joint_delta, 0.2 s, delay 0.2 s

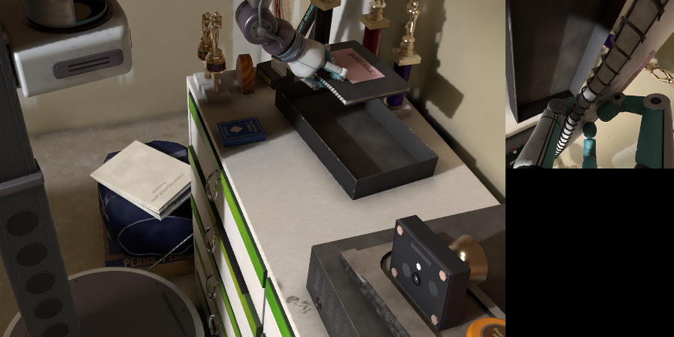R joints 13 69 112 -51 0, 539 -109 153, 74 -17 -65, 63 -14 76, 9, tips 0 1 116, 14 8 90, -14 8 89. Torso joints 775. Camera -130 -925 801, 39 66 -65, 87 -48 3

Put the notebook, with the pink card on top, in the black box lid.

R481499466530504509t500515485i499499501m501500502
